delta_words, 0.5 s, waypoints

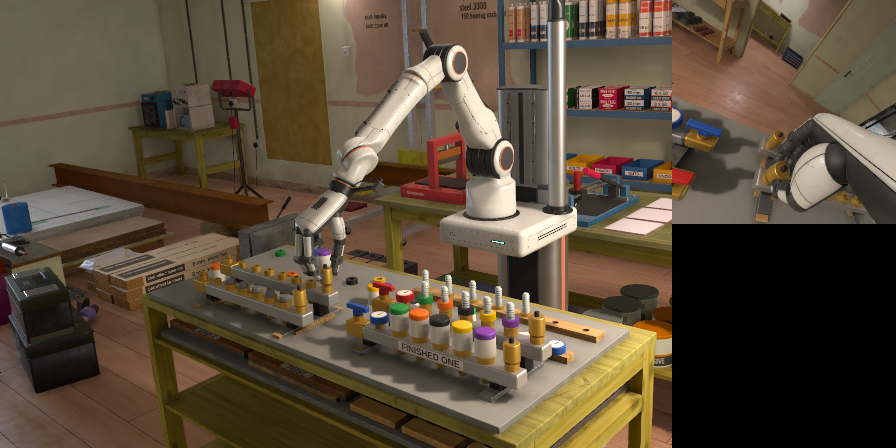R -77 596 1729, 2 100 0, -87 1 -49, 22, tips 21 43 177, 34 88 178, 9 84 178, -15 61 79, -31 60 72. Base. Camera 742, -2 27 96, 100 8 0

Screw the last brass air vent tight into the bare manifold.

R down 2 away 1 tipaway 1 cw 20 tipleft 1 close 15t501511497i498493498m500498500r501500500l501500500 B500500500
